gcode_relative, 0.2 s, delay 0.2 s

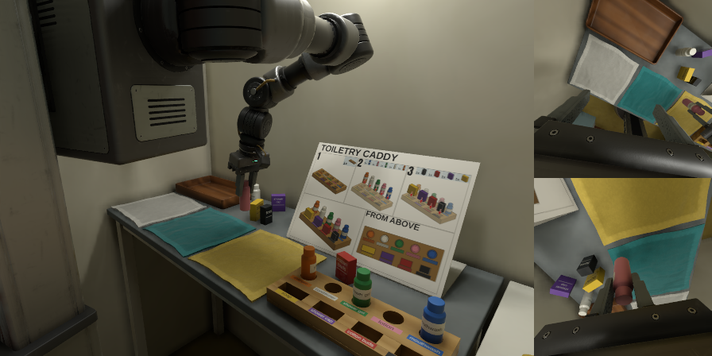R 460 -32 936, 10 25 -96, -94 33 -1, 31. L 513 273 1113, 0 0 -100, 0 -100 0, 110. Camera -291 -528 1219, 84 47 -27, 49 -87 -1

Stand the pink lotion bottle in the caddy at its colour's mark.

T1 G91 G1 X-9.9 Y-38.8 Z3.5 A0.5 B0.2 C0.5 S28.6
T2 G91 G1 X0.0 Y0.1 Z0.0
